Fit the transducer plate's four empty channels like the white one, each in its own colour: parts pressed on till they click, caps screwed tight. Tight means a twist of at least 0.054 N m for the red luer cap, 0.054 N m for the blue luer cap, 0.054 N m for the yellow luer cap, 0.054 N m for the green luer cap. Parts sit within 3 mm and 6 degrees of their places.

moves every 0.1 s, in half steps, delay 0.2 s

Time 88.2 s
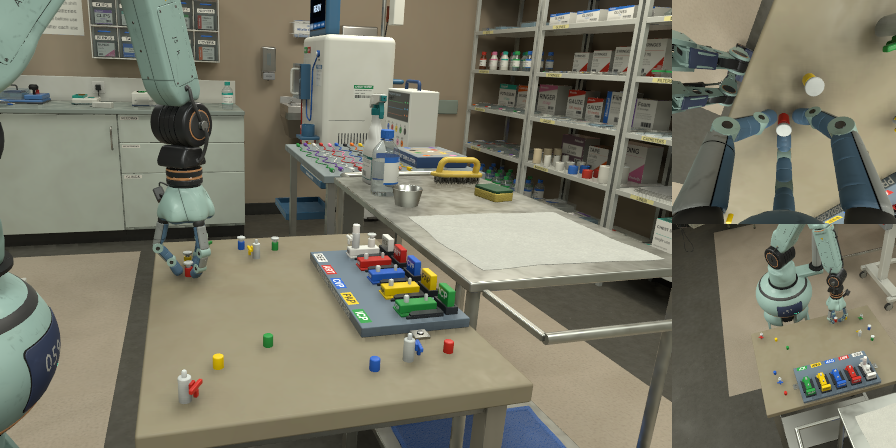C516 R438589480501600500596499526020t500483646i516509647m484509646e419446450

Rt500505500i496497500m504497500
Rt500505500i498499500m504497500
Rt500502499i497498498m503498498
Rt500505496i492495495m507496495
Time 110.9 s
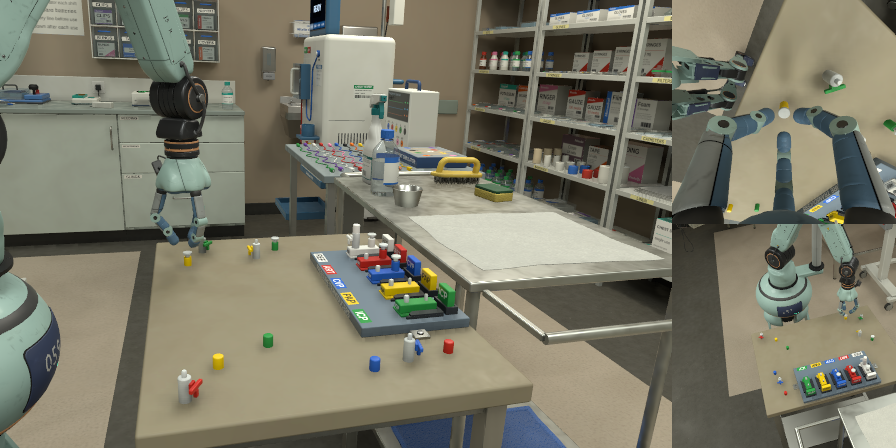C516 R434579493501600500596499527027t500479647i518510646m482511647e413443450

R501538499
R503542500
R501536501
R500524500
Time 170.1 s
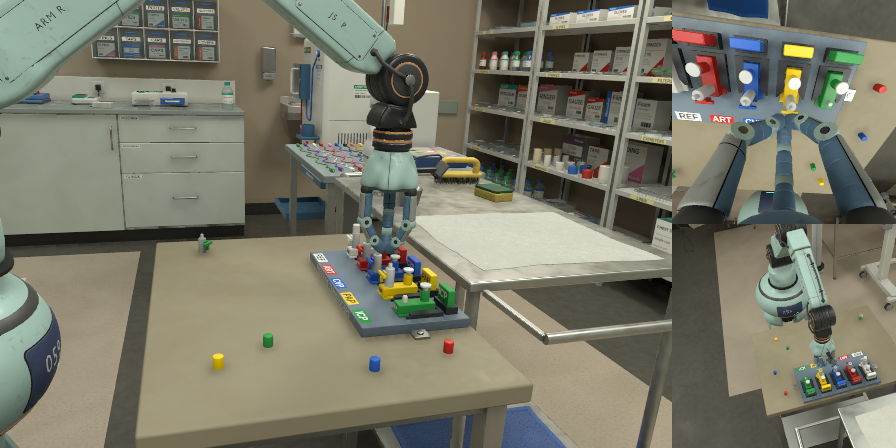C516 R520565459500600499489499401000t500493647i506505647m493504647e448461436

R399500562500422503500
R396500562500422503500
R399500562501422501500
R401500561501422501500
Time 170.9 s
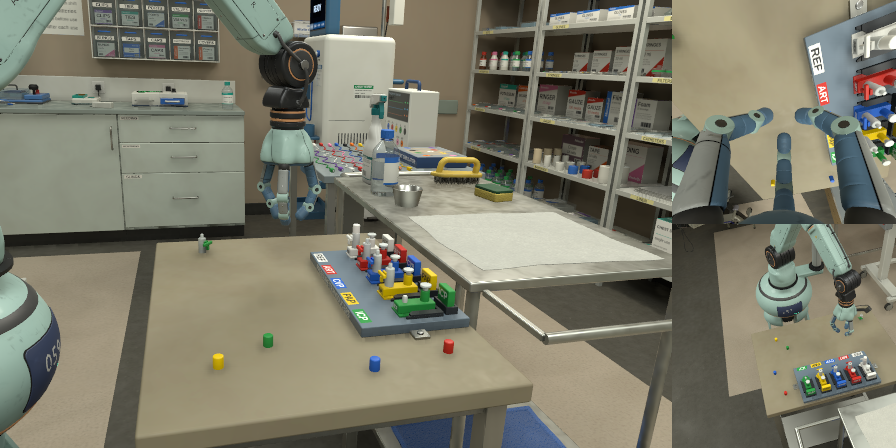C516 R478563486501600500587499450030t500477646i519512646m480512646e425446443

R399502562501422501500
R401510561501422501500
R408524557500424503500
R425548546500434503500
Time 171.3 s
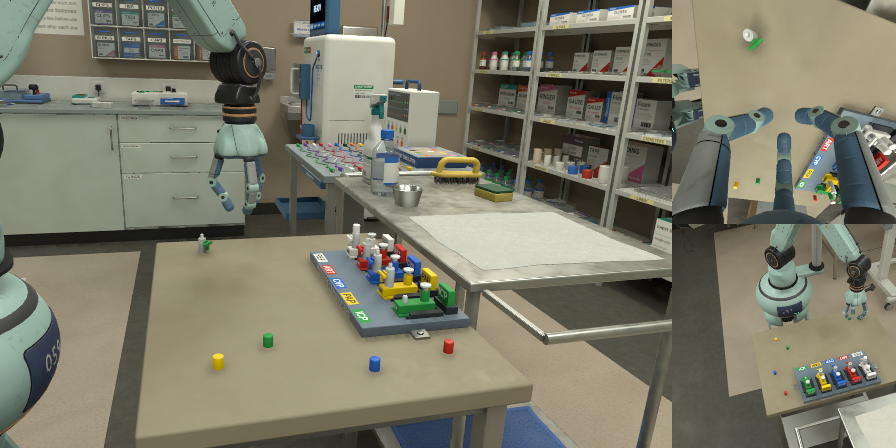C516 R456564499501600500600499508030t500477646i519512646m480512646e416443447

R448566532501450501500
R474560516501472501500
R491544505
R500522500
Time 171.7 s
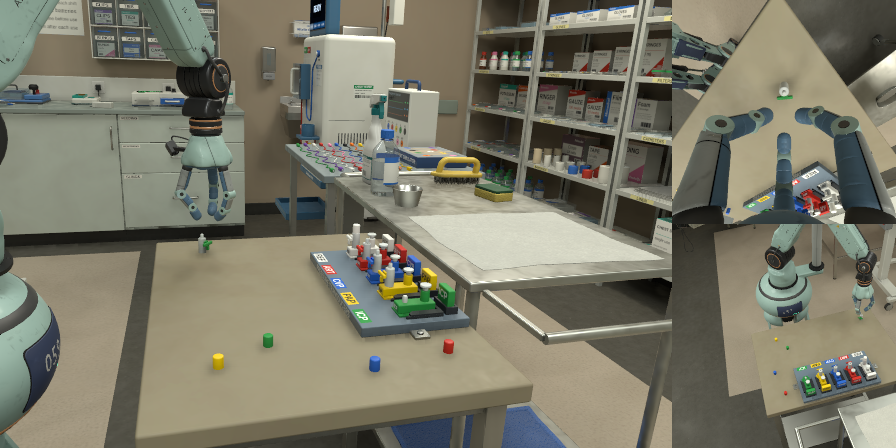C516 R439573509501600500584499554030t500477646i519512646m480512646e414446456

R500508500
R500500500501500499500
R500500500
hold
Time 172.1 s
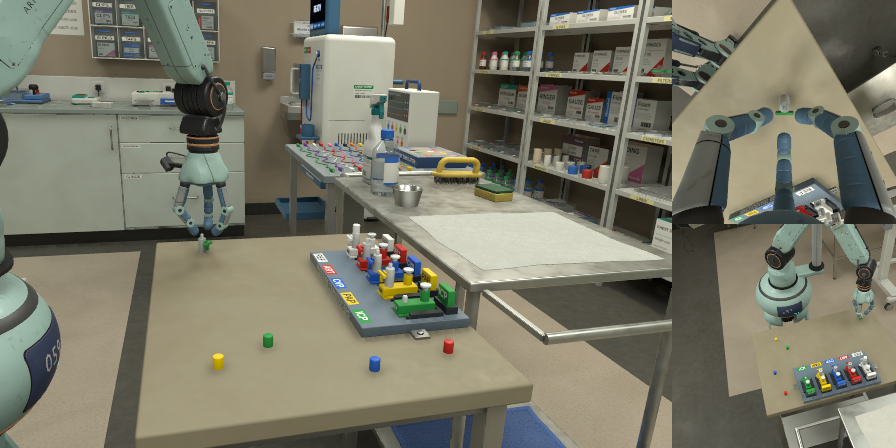C516 R438579510500600500582500558030t500477646i519512646m480512646e415449460

hold
R503514500
R503528500
R501532501
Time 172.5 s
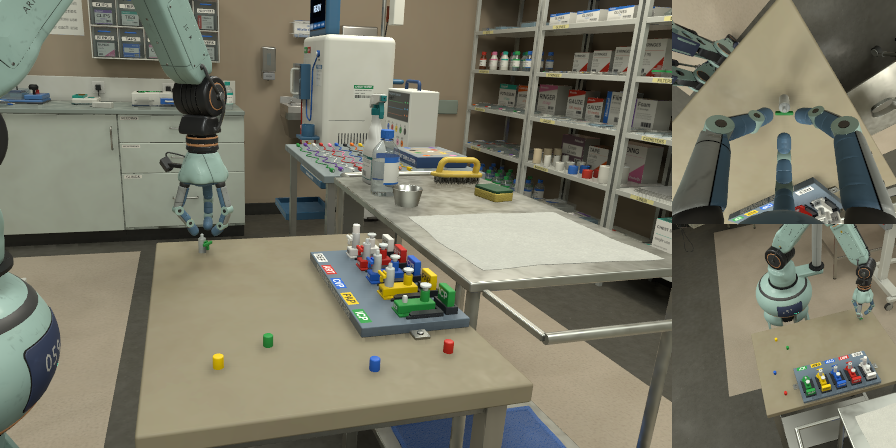C516 R438579510501600501582499558030t500477646i519512646m480512646e415449460

R501526501
R500518500
R500510500
hold
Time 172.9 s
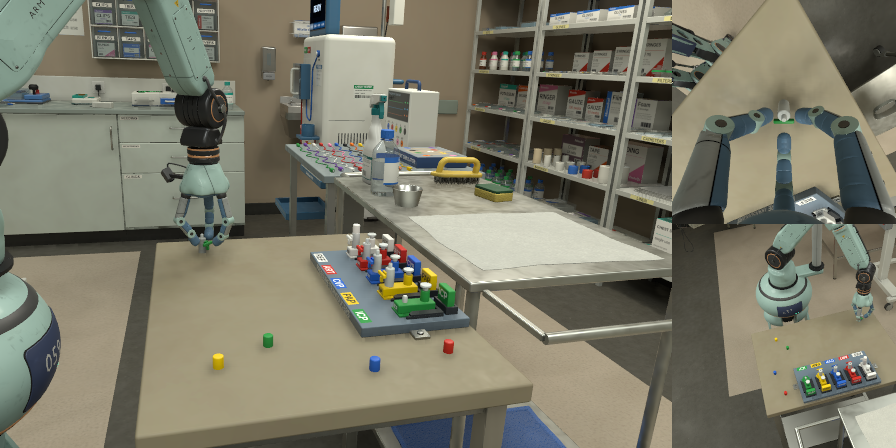C516 R439585510501600501582499558030t500477646i519512646m480512646e417452463

hold
R500500500t500504500i496497500m504498500
hold
Rt500504500m504497500
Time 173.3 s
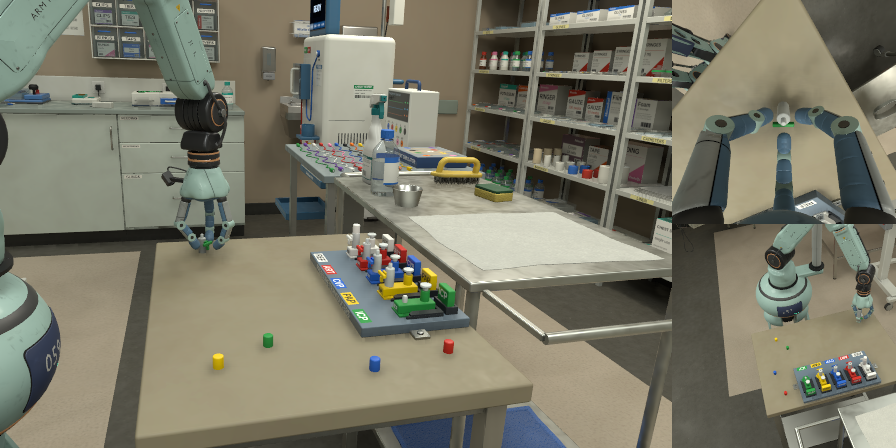C516 R439586510501600501582499558030t500477646i519512646m480512646e418453464

Rt500504500i496497500m504497500
Rt500504500i496498500m504497500
Rt500504500i496498500m504498500
Rt500500501i500499500m505498500
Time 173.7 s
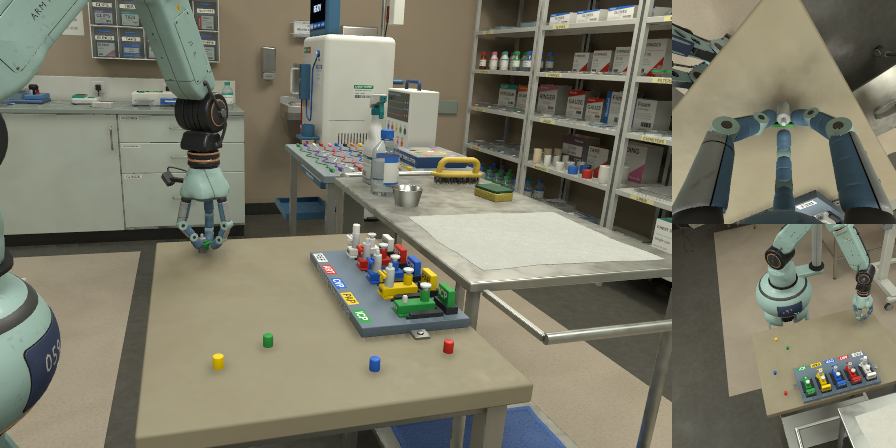C516 R439586510501600501582499558018t500483646i515508647m485508647e418453464

Rt500499500i501500500m505498500
Rm505497500
Rm505497500
Rt500504499i496498498m503498498
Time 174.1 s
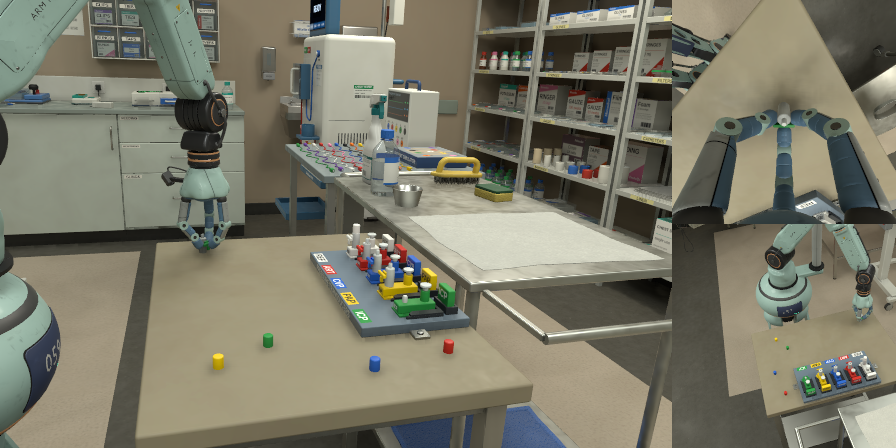C516 R439586510501600501582499558014t500483647i514508647m490506647e418453464

Rt500508497i490495495m507496495
Rt500511495i486492492m511493491
Rt500510495i486492493m513492492
hold
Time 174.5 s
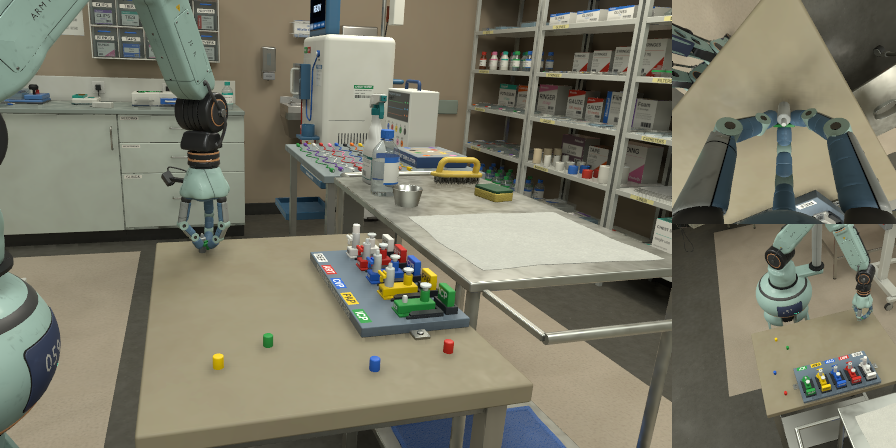C516 R439586510501600501582499558011t500485646i513507646m492505646e418453464

Rm512493492
Rt500510495m513493492
hold
Ri487493492
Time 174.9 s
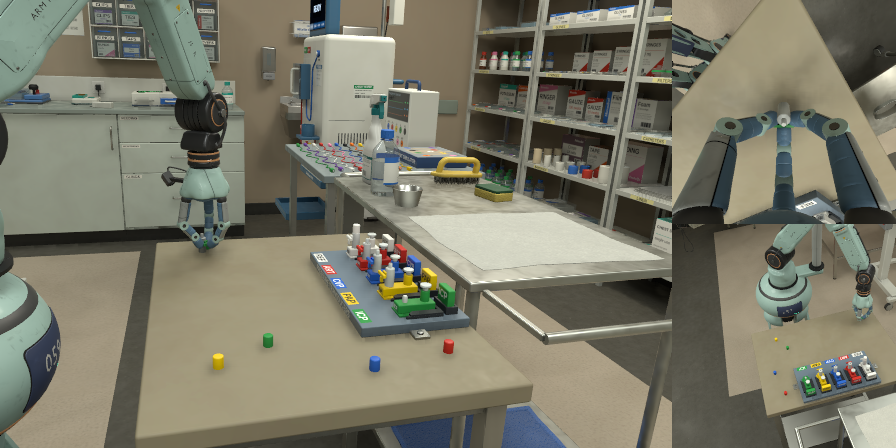C516 R439586510501600501582499558010t500485646i512507646m492505646e418453464

R500498500t500511495i486493492m513492491
R501480499
R504458496500504500500m514492491
R523438481499524501500
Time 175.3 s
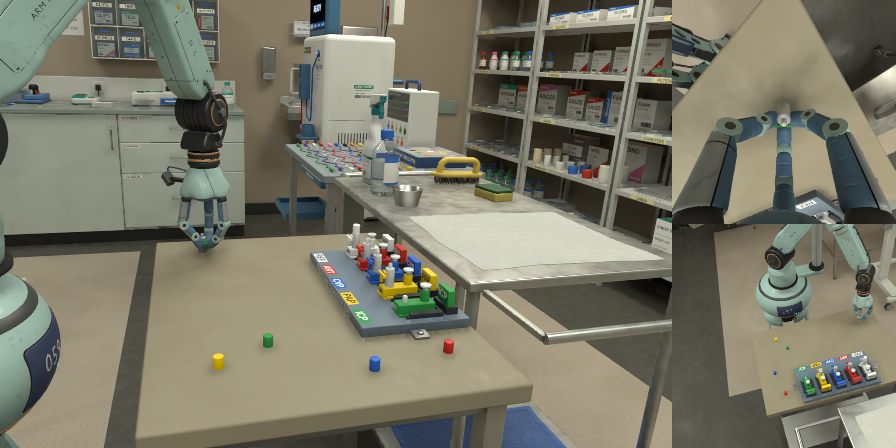C516 R439586510501600501582499558009t500486646i512507646m492505646e418453464

R546426465499546501500
R570442446500562500500
R587466432500570500500
R594486425499574501500
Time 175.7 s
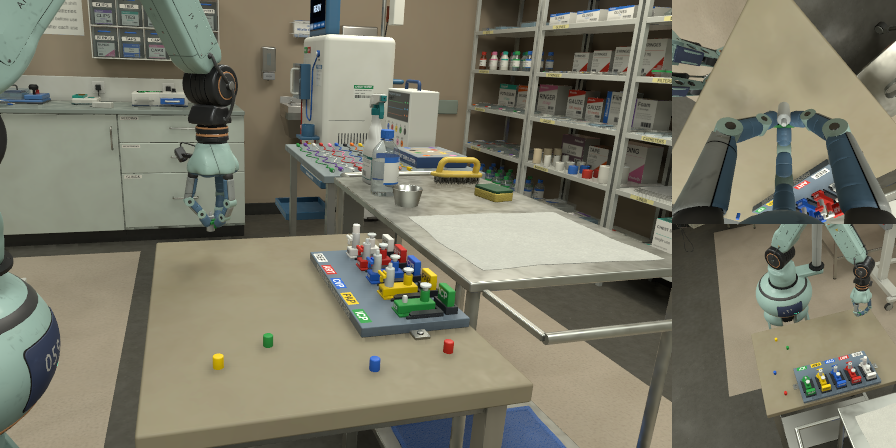C516 R446572505501600501593499537009t500486646i512507646m492505646e416446455

R597496425499574501500
R596500424499574499500
R597502425499572499500
R597502425499572499500
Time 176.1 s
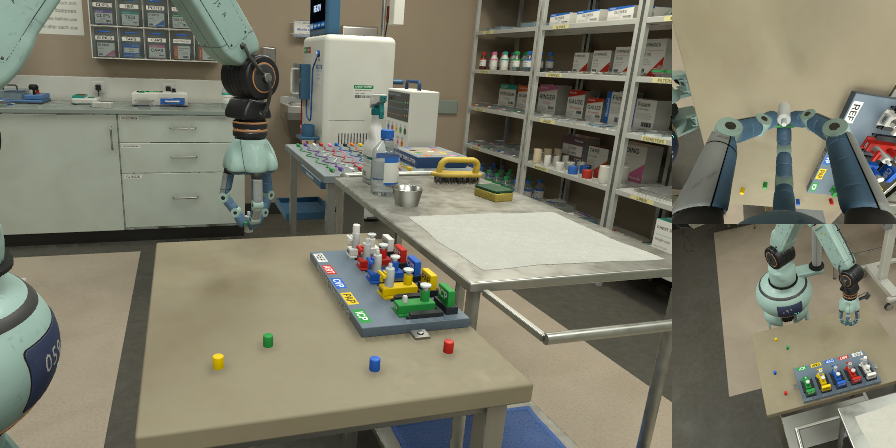C516 R466569489499600501599501483009t500486646i512507646m492505646e422445446

R597502425499574499500
R594500425499574499500
R594500425499572499500
R596500424497572500500
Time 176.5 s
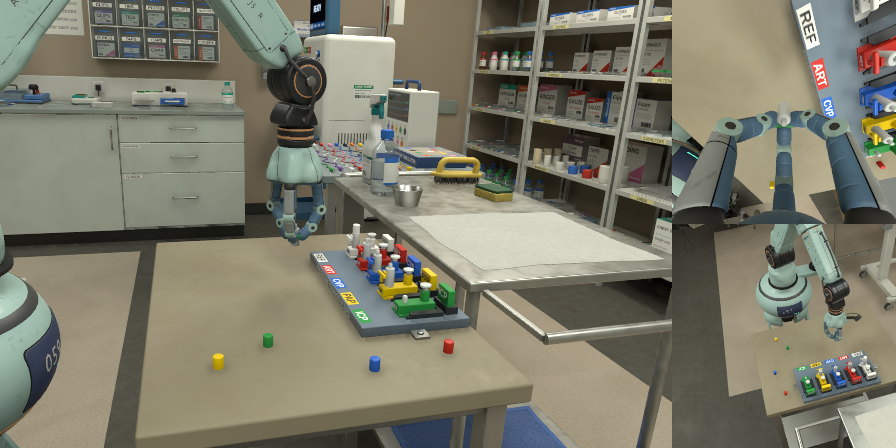C516 R487569472500600500575500434009t500486646i512507646m492505646e430448440

R597500425497572500500
R597502425499572499500
R593502426499572499500
R588504431497568497500
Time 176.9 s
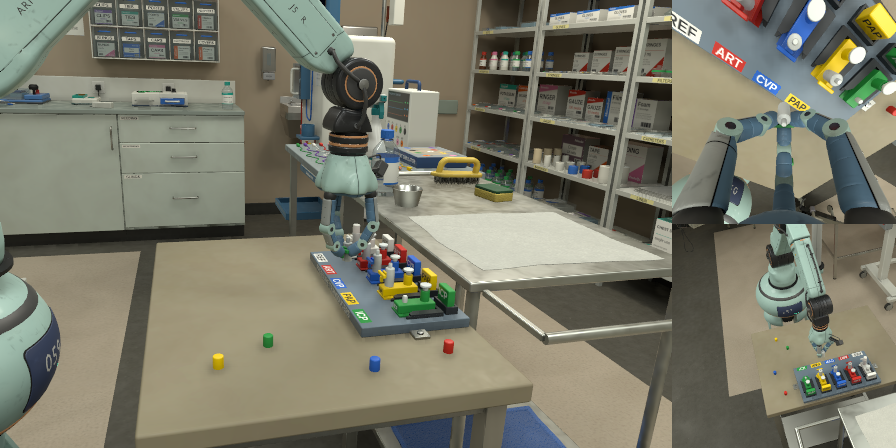C516 R507569455499600500529500404009t500486646i512507646m492505646e441453434

R575510440497558497500
R548522463499538499500
R522530485500520497500
R506520497
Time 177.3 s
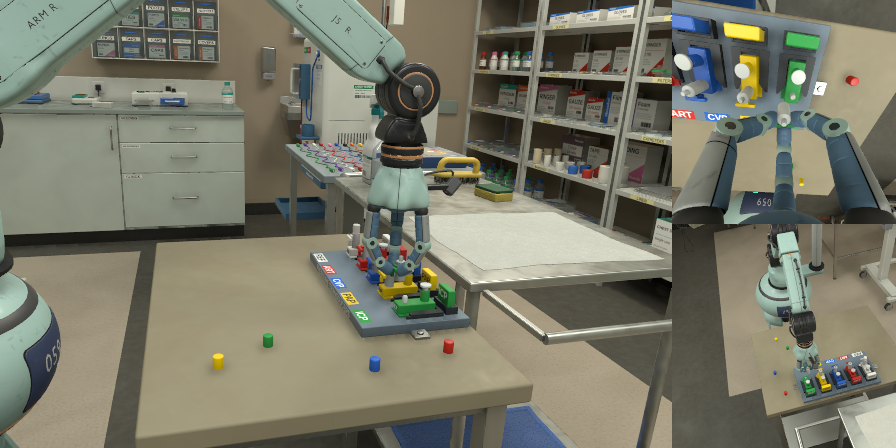C516 R525571441499600499483499402009t500486646i512507646m492505646e451462429

hold
R500500500
hold
hold
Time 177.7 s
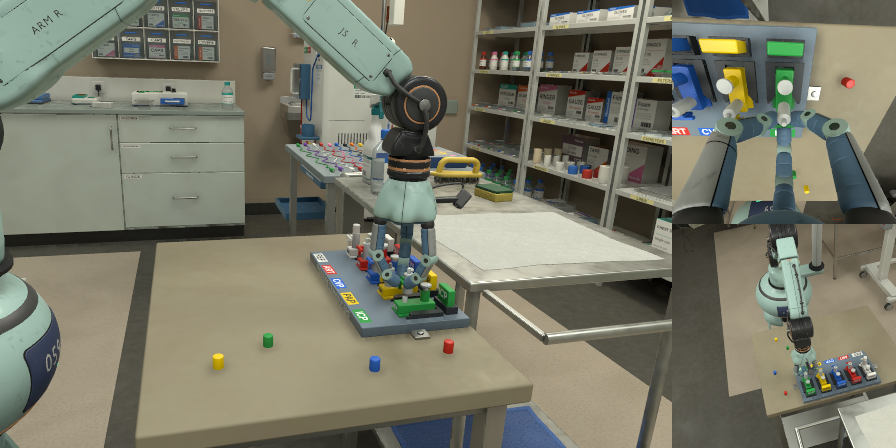C516 R526574440500600499478499403009t500486646i512507646m492505646e454465428

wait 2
R496502498500502503500
R494506497
hold
R497502500
R497502500
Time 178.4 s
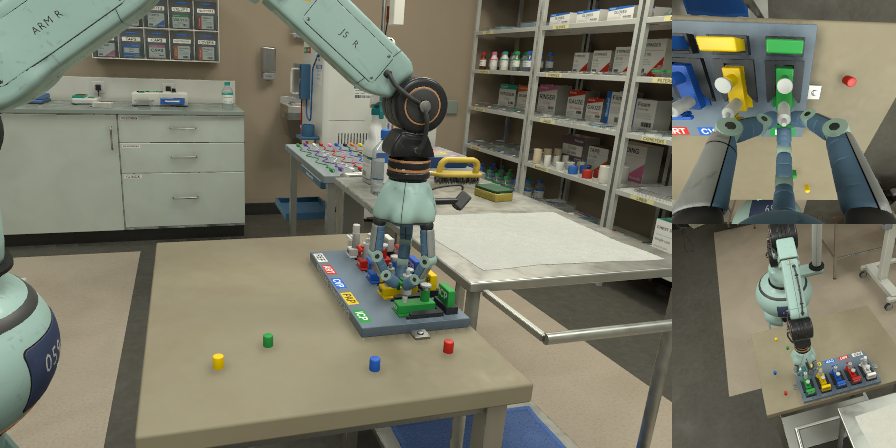C516 R525575440499600499477499403009t500486646i512507646m492505646e454465428

R499506499
R500508500
R500508500i486494492m513493491
hold
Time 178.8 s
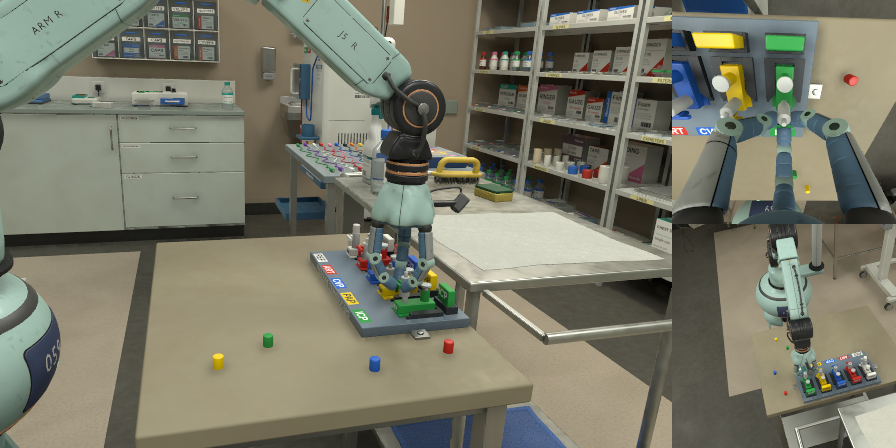C516 R525576440499600499477499403009t500486646i512507646m492505646e454465428

hold
R500500500
hold
hold
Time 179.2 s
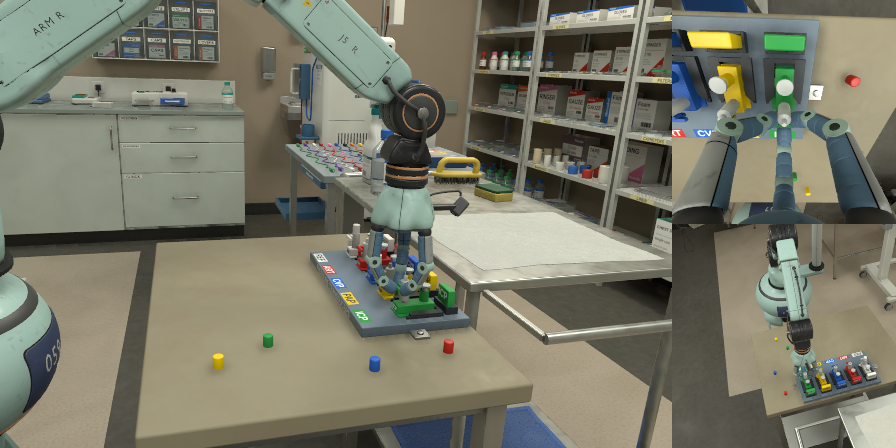C516 R525577440499600499477499403009t500486646i512508646m492505646e454466428

R503504500t499510495i487493493m513493493
R504508502t500508496i490495495m510495495
R504506502t500503499i497498499m504498499
Rt500499500i501500500m499500500
Rt500497500i503501500m498501499
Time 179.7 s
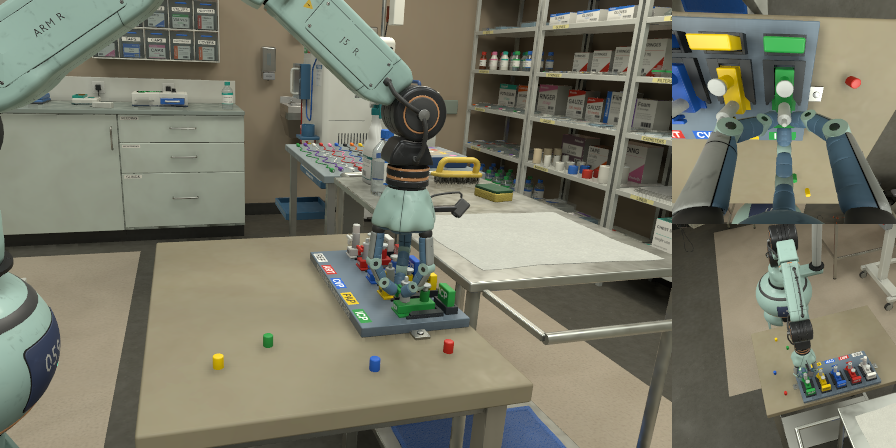C516 R525577440499600499477499403010t500486646i512508646m492505646e455467428

Rt500495500i504502500m496502499
hold
Rm496502500
Rm495503501
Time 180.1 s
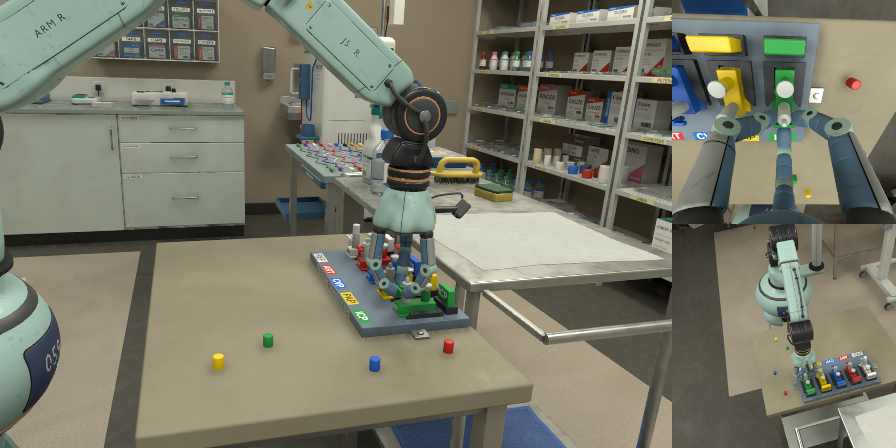C516 R526578440499600499477499403016t500483646i514509646m489506646e455467428

R500498500i501500500
R501490501i501500500
R504482502i500499500m500499500
R510474502t500503499i495497498m505497498
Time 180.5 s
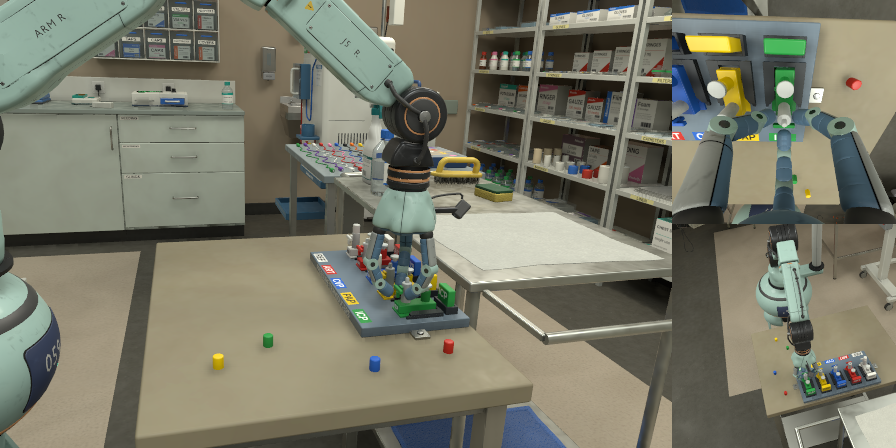C516 R526578440499600499477499403023t500480646i517510646m484509646e455467428

R514470503t500504500i496498500m504498500
R511476503i497498500
R507486502t500503501
Rt500502499i496498498m504498498
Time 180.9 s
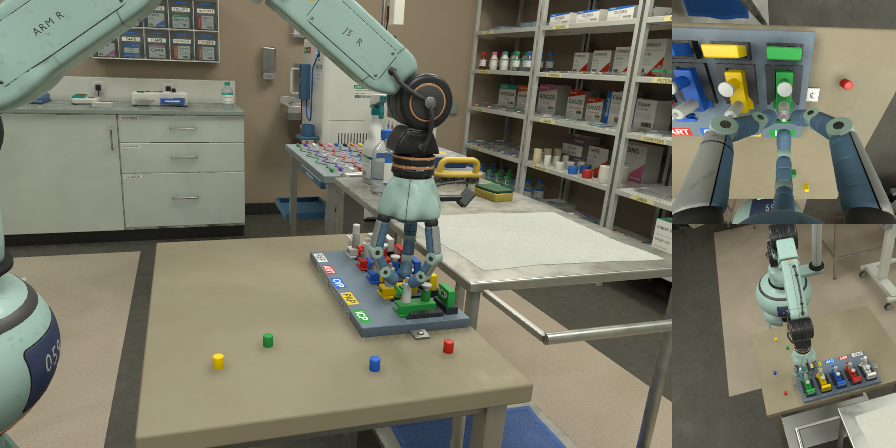C516 R527573440499600499477499403017t500482646i514508646m487508646e454466428

Rt500499500i501500500m500499500
Rt500503498i496497498m505497498
Rt500503501i498499501m502499501
Rm503499501
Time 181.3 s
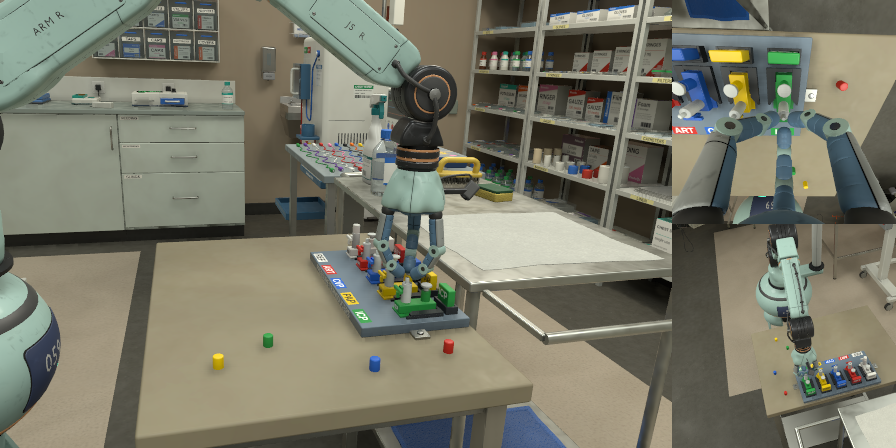C516 R528571441499600499477499403012t500485646i512507645m489507645e454466428

Rt500502501i498499501m502499501
Rt500505500i497498500m504498500
Rt500505500i496498500m504497500
Rt500505500i496498500m504497500
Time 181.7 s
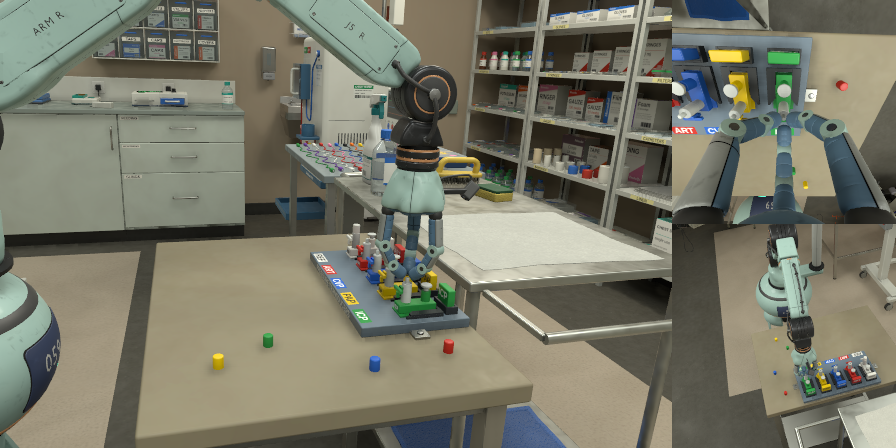C516 R528571441499600499477499403007t500488647i510506646m491505647e454466428

Rt500505500i496498500
Rt500502499i498499499m503498498
R500506500t500505497i494497497m507496496
R500514500t500506497
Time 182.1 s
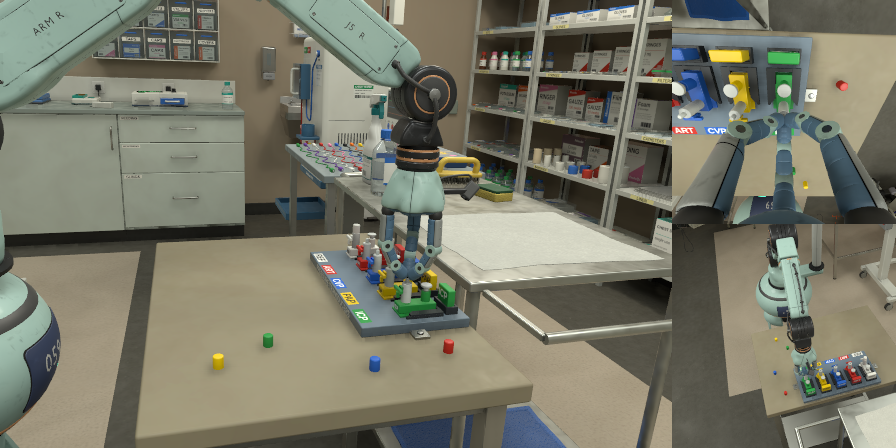C516 R528571441499600499477499403000t500492648i507504647m494504648e454466428

R500518500
R500520500t500505498i494496497m507495496
R500526500t500505497i493496496m508494495
R500530500
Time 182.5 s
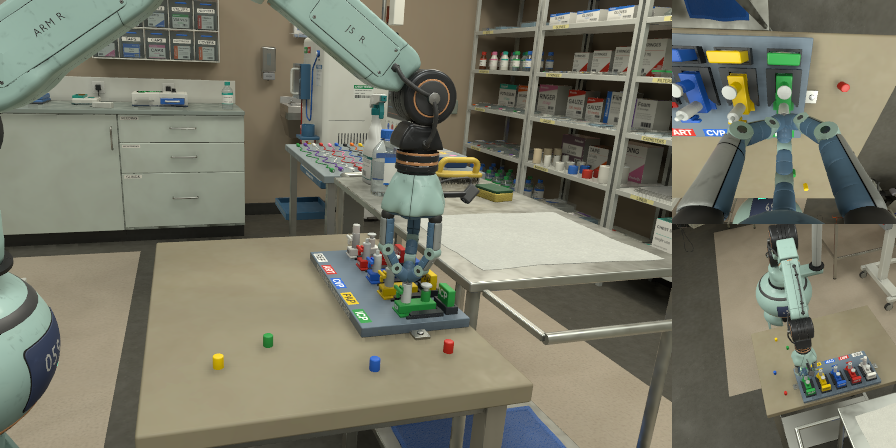C516 R528572441499600499477499403000t500495646i505503646m496503647e455466428

R500530500t500505498
hold
hold
R500508500
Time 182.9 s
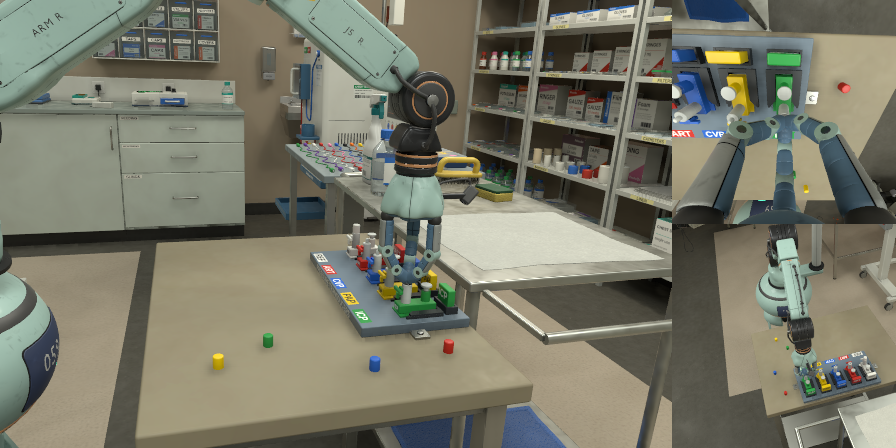C516 R528573441500600499477499403000t500495645i505504646m496504646e455467428

R502490496499496501500t500503499i495496498m506496497
R515472475500474500500t500502499i498499499m502499499
R530460450500448500500t500494500i505503500m495503500
R542476428500428500500t500486500i512507500m488507500
R546506418500418500500t500487500i511506500m489506499
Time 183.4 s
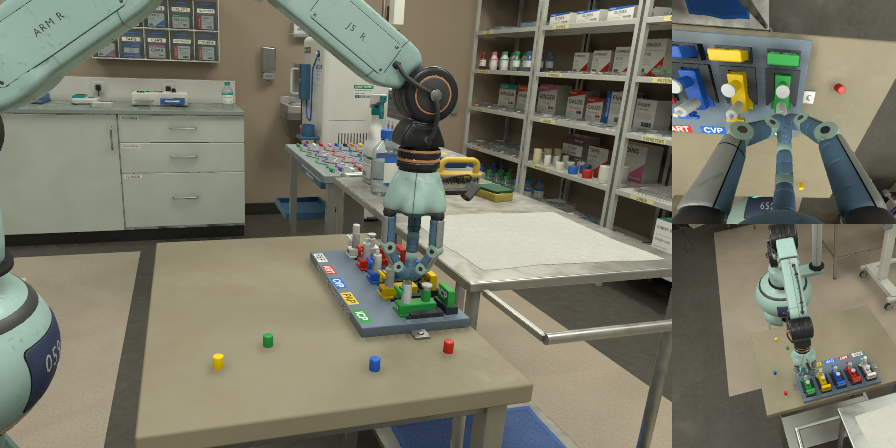C516 R530570439500600499485499401000t500494647i506504647m494504647e454466427

R542536428500418500500t500491500
R531552446500428500500
R516552471500456500500
R507540487
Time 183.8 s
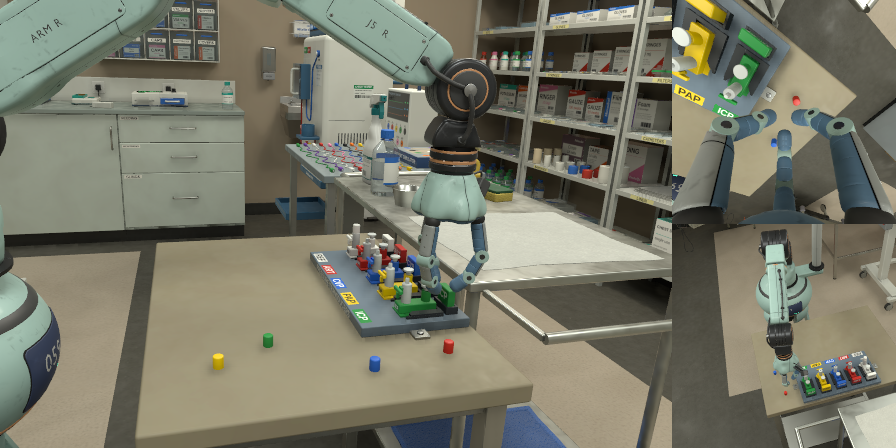C516 R538570423500600499541499409023t500480647i516510647m484510646e459471420

R501522499m499500500
R500508500499500499500
hold
hold
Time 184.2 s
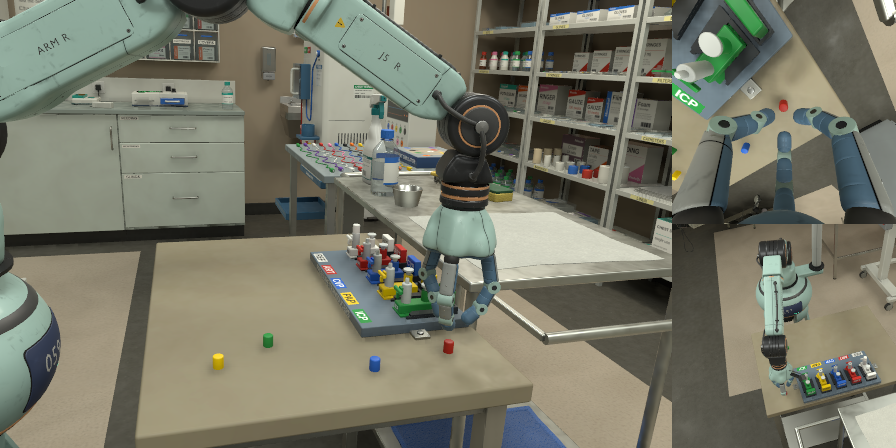C516 R541578419500600499558500418026t500479647i518511647m482511646e463477418

hold
R500520500
R500538503
R500542503
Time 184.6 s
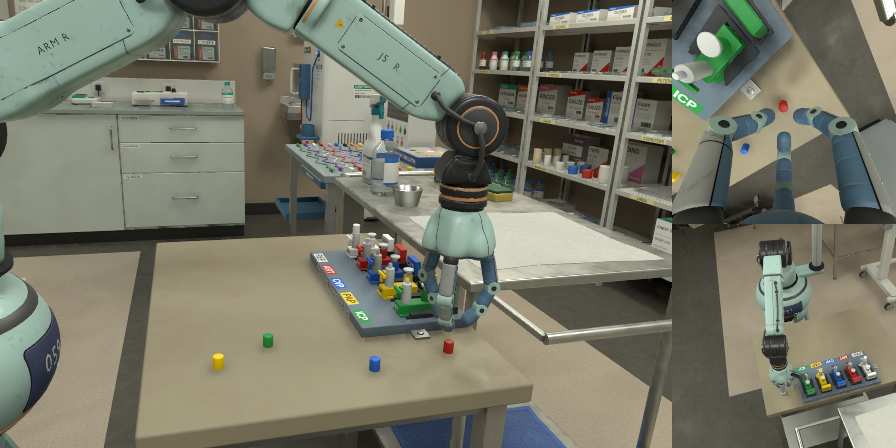C516 R541579419501600499558499418026t500479647i518511647m482511646e463477418

R500534500
R500524500
R500514500
hold
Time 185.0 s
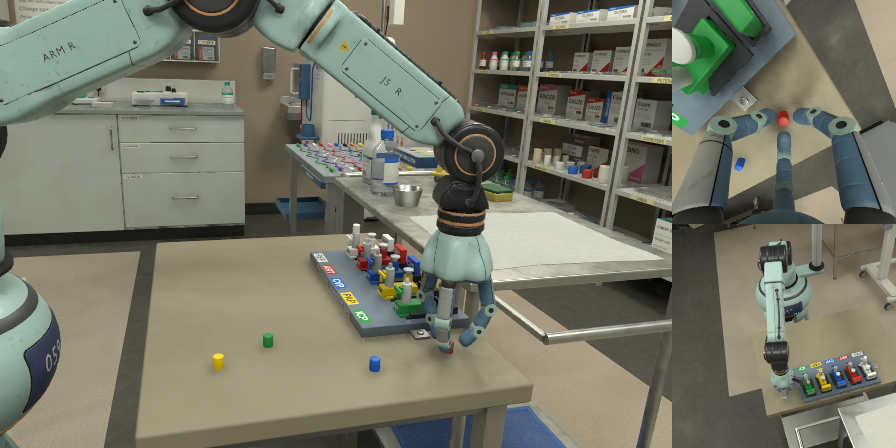C516 R541587419500600499558499418026t500479647i518511647m482511646e465481418

hold
Rt500505500i496497500m504498500
hold
Rt500505500i496497500m504498500
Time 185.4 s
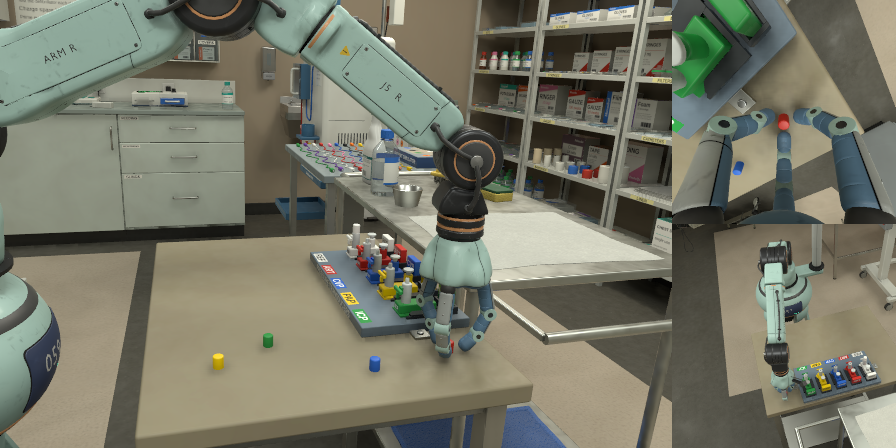C516 R541588419500600499558499418026t500480647i518511647m482511646e466482418

Rt500505500i495497500m504497500
Rt500505500i495497500m504497500
Rt500505500i495497500m504497500
Rt500500499i500500499m502499500
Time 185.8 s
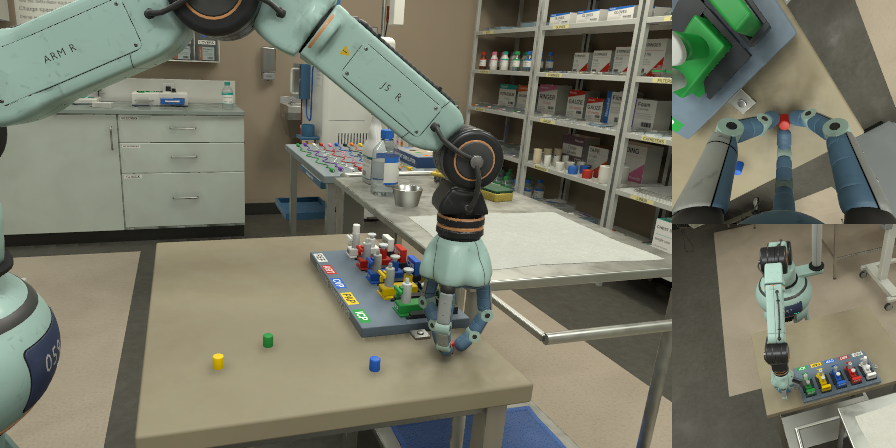C516 R541588419500600499558499418014t500486647i513507647m487508647e466482418

Rt500504498i494496496m505497497
Rt500508496i489493493m510494494
Rt500510495i487492493m512494493
Rt500508496i490494495m509495495
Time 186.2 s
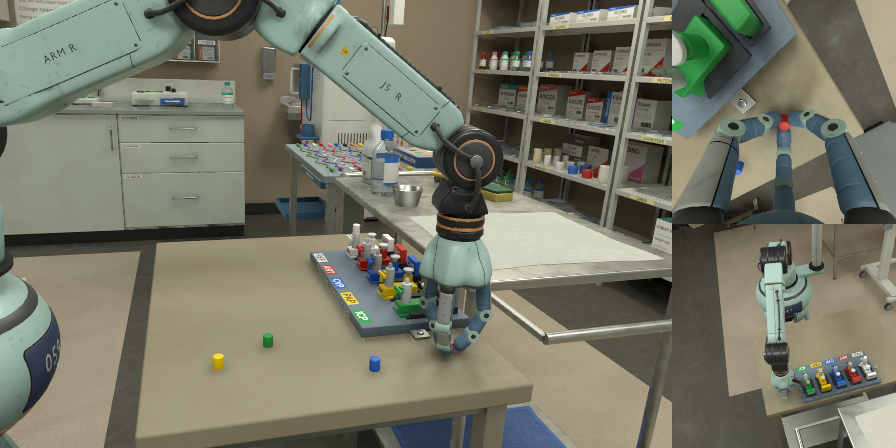C516 R541588419500600499558499418011t500487647i511507647m488507647e466482418

hold
hold
R500480500
R500460503500496500500
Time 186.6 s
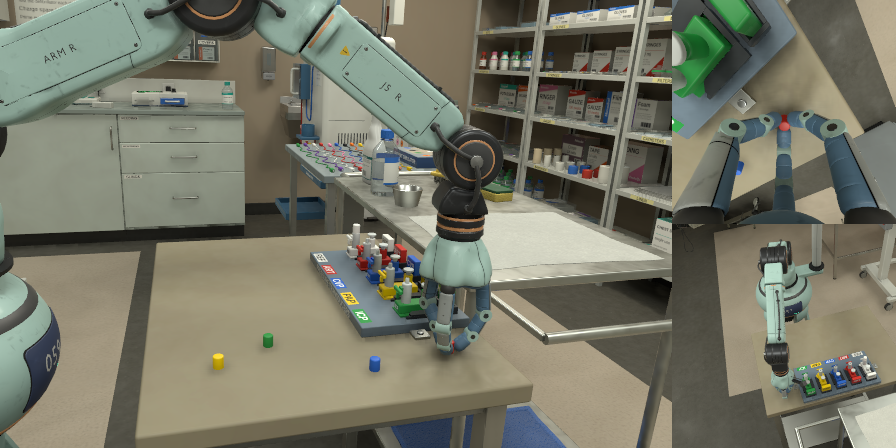C516 R541588419500600499558499418010t500488646i511507647m489506646e466482418

R497446511500474500500
R492442521500448500500
R489446529501428501500
R486458535500416503500t500508496i489493493m510494494
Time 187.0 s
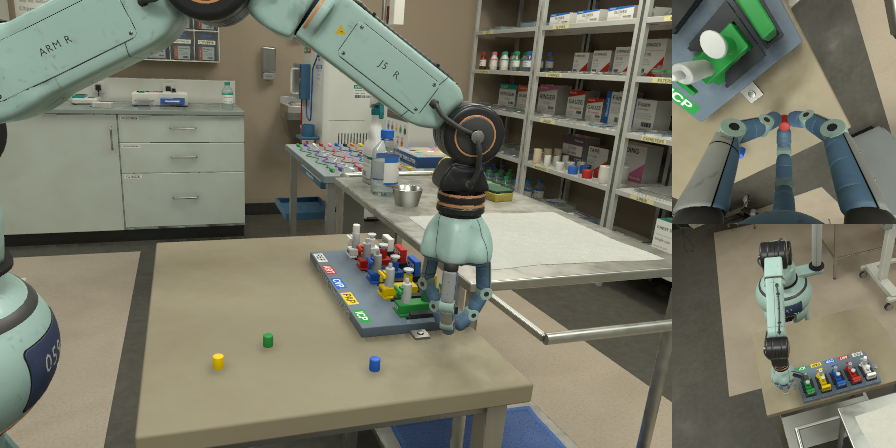C516 R541579421501600499568499427010t500488646i511507647m489506646e464478419

R485468539499412501500t500509495i487492492m511494493
R482472545499410501500t500511495i486491492m512493493
R482476548500408503500
R481484550501410501500
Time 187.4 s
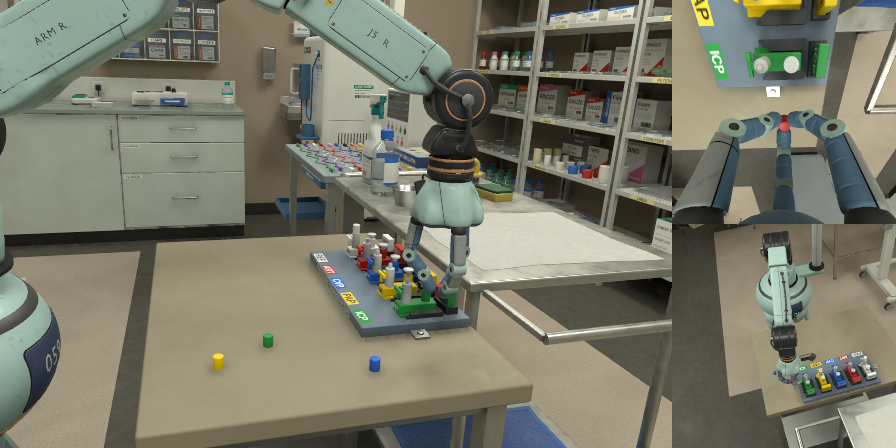C516 R537571429501600499598499480009t500488646i511506646m489506646e459471422

R481492550501410501500
R480494552500410500500
R481496550500410500500
R480498552500410503500
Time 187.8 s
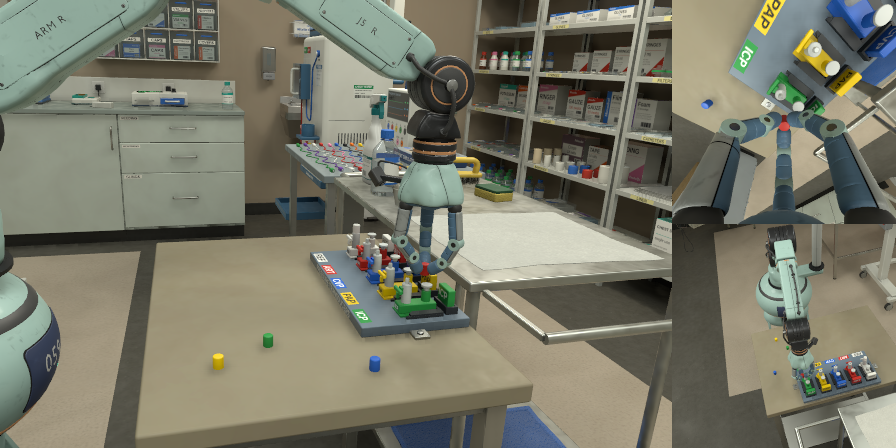C516 R533567439500600500589500546009t500488646i511506647m489506646e456468427

R480500552500410503500
R480500552500410500500
R480500552500410500500
R480500552501410501500
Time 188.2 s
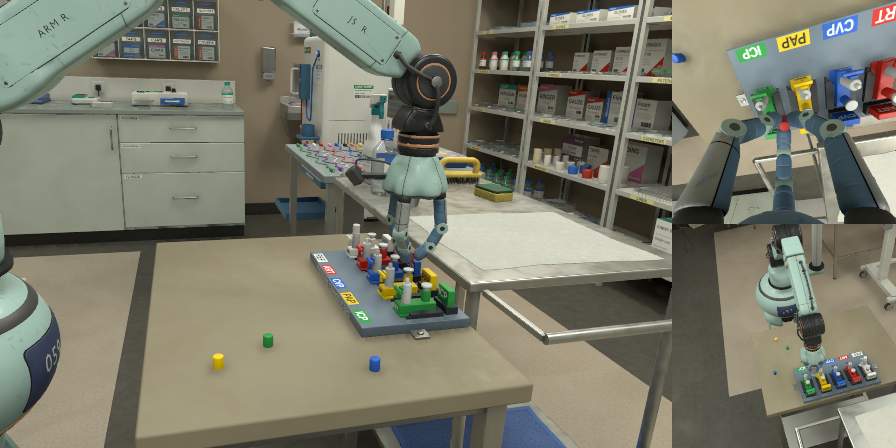C516 R529567451500600499540501592009t500488646i511506647m489506646e454467432

R480500552501410501500
R480500552501410501500
R480500552500410500500
R481500553500408500500
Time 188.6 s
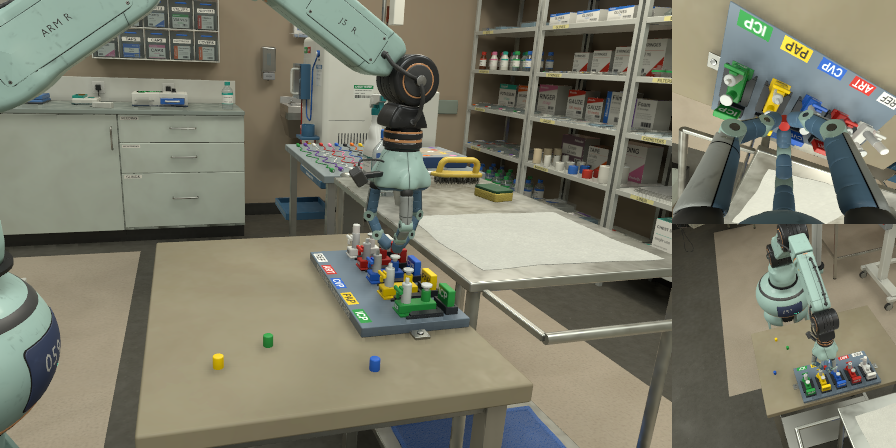C516 R525567462499600500474500597009t500488646i511506647m489506646e452466437

R480500552501410501500
R481500550501410501500
R480500552503410500500
R480500552501412499500
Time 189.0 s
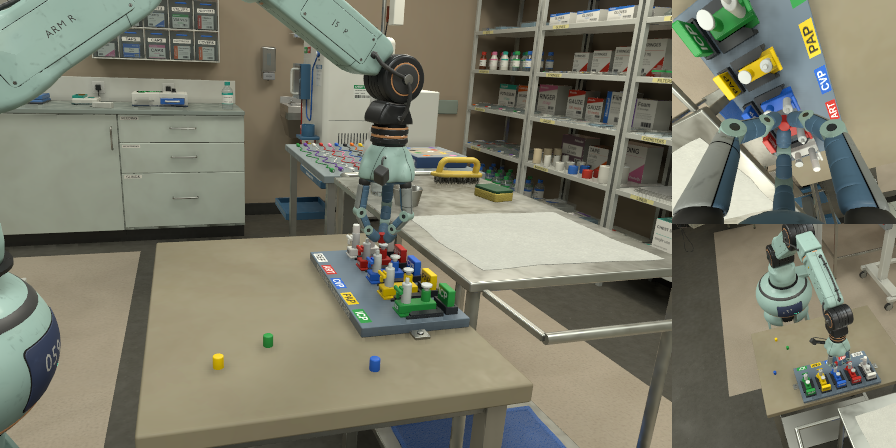C516 R521567473499600500419499558009t500488646i511506647m489506646e450466442

R482500548500416500500
R485502542501426501500
R489510527501450501500
R494516514500472500500
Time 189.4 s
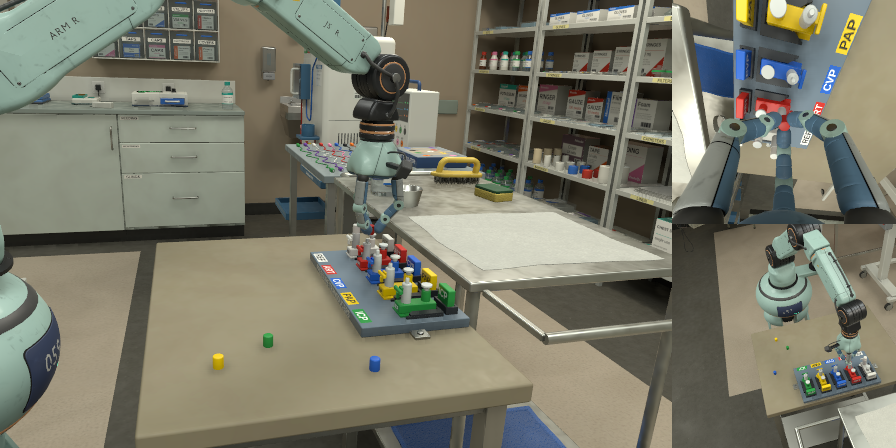C516 R517567484499600499400499499009t500488646i511506647m489506646e448467447

R498512504501488499500t500509495i489492493m510494494
Rt500508496i491493495m508495496
R500500500
hold
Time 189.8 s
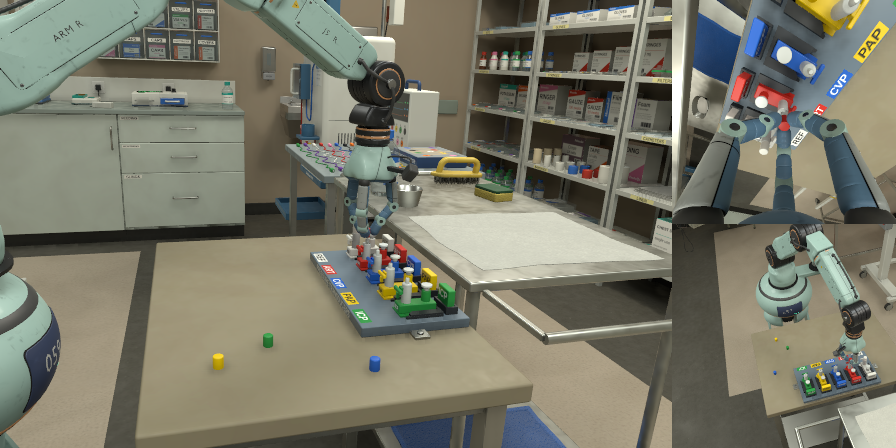C516 R516570487499600500402499479009t500488646i511506647m489506646e449468449

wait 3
R500502500
R501504499499500499500
R500506500
R499508501
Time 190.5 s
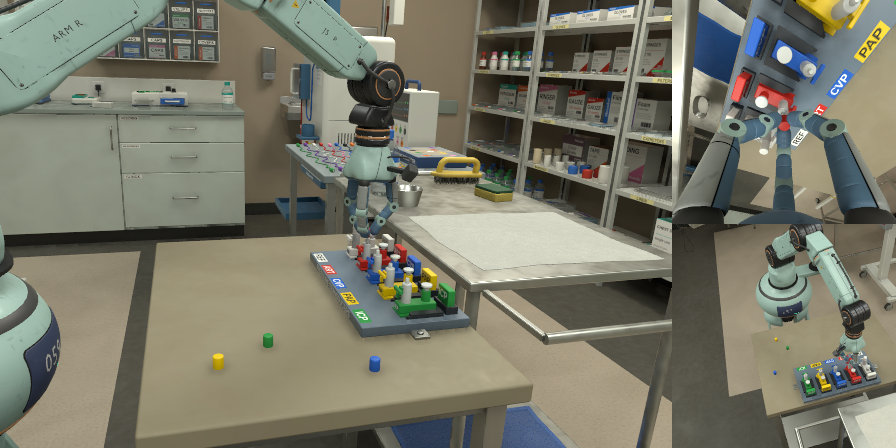C516 R516570487499600500402499479010t500488646i511506647m488506646e449468449

R499508501
R500506500
Ri489493494m510494495
Rt500510495i488492493m511493494
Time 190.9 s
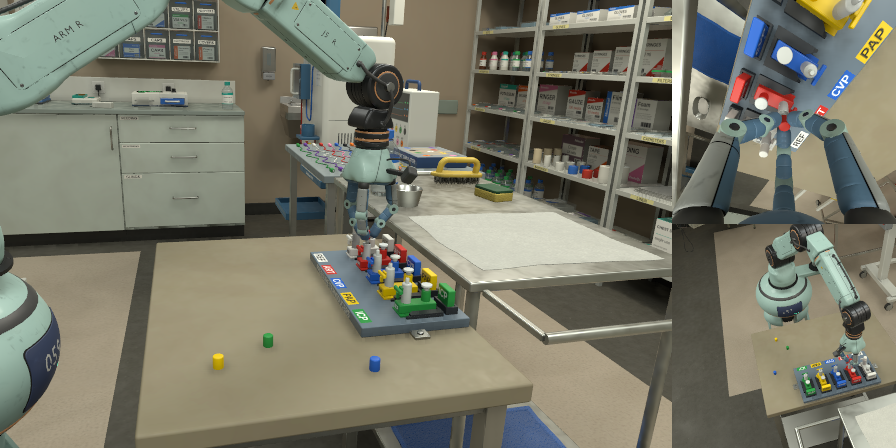C516 R516571487500600500402500479009t500488646i511506647m488506646e449468449

Ri487491492m513493493
hold
R500504500
R500498500
R500492500
R500492500
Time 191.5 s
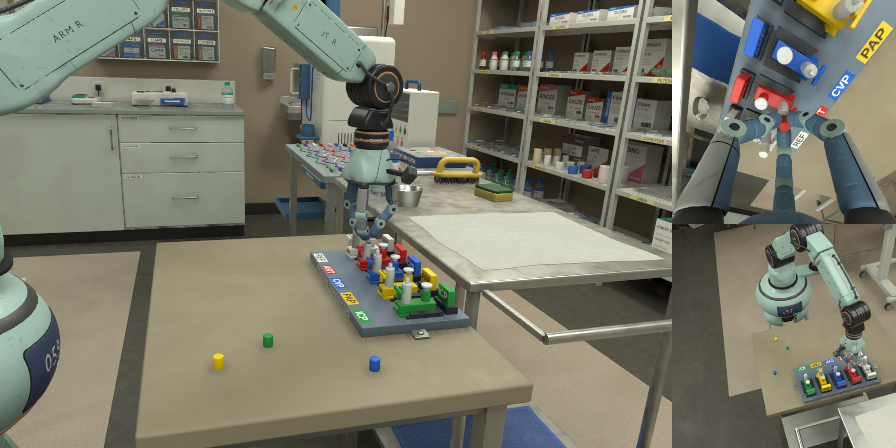C516 R516571487500600500402500479009t500489646i511506647m489507646e449468449

hold
hold
hold
hold
